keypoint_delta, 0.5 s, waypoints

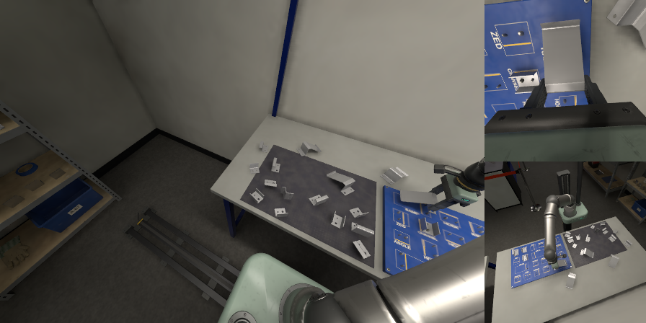R 747 585 286, 0 100 0, 49 0 87, 57. Base. Camera 660, 0 77 64, 100 0 0

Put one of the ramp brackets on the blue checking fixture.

R498499501507501510495501490 B500500500
